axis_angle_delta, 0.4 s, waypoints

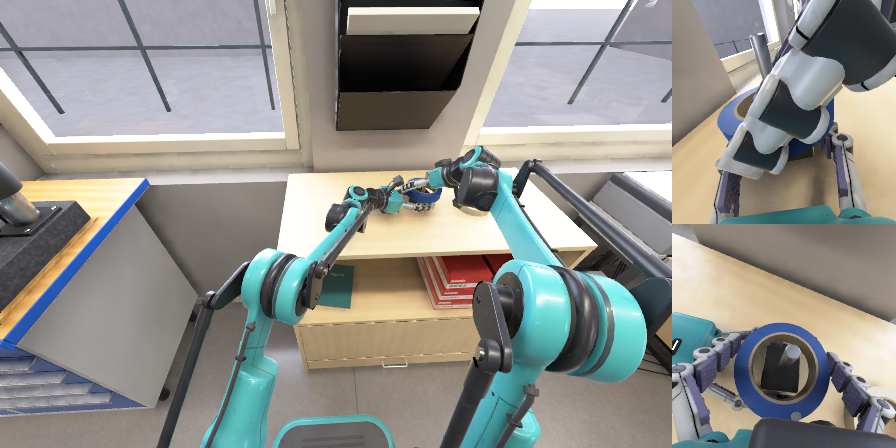R 740 -315 476, 68 19 -71, 24 -97 -3, 113. L 725 -331 437, 27 -94 -23, -96 -28 0, 68. Camera 58 -6 966, 72 -3 -69, -5 -100 0

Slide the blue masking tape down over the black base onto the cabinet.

right position: -0.1 0.0 0.0; rotation: 0.04 -0.36 0.93 0.2; gripper: 9.8
left position: 0.0 0.0 0.0; rotation: -0.39 -0.24 0.89 0.3; gripper: 4.9
